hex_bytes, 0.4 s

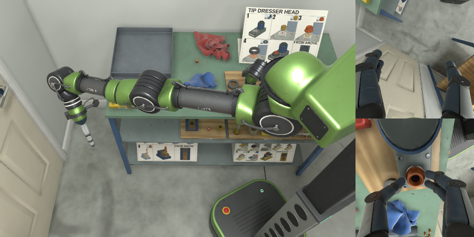R 354 1281 958, 0 100 -2, 0 -2 -100, 39, tips 0 -28 145, 12 28 146, -12 28 146. L -356 1081 617, 0 100 0, 47 0 -88, 126, tips 0 75 145, 12 -74 147, -12 -74 147. Base. Camera 1369, 0 85 52, 100 0 0

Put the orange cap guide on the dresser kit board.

7FF7FC8167FA80681CC7F8008478068007B88028007BA806800800800800800800000800800800800800800800800800800800800
